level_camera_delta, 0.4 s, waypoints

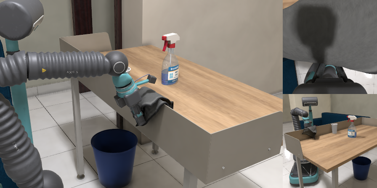R 1 540 1038, 33 93 17, 46 0 -89, 4. Camera 1322, 0 39 92, 100 -1 0

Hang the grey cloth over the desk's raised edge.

R500500500500500500547
